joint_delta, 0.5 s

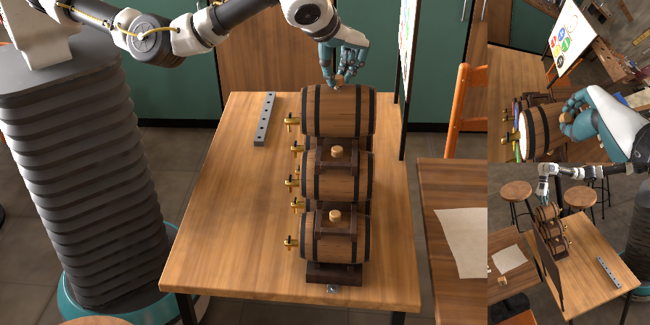R joints 52 65 54 67 -92 -39, 424 -688 403, 0 2 -100, 99 16 1, 17, tips 14 29 124, 24 61 125, 6 61 125, -10 43 56, -22 42 51. Torso joints 428. Base. Camera -152 -1434 918, 34 72 -60, 87 -49 -10

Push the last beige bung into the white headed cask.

R497501503502499503514t500495500i500509500m500509500r500499503l500499503 B500500500
